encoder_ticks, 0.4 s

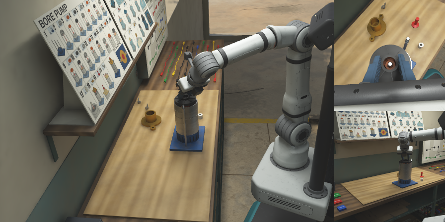R joints -52 -3 102 -41 78 -91, 424 239 221, 56 -31 -76, -48 -88 0, 32. Torso joints 280. Base. Camera -178 1280 871, 48 -71 -51, -86 -51 -9
1452,2016,3205,1585,2931,1011,32,280,0,0,2048

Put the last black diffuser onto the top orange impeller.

1451,2019,3245,1579,2899,1040,0,280,0,0,2048
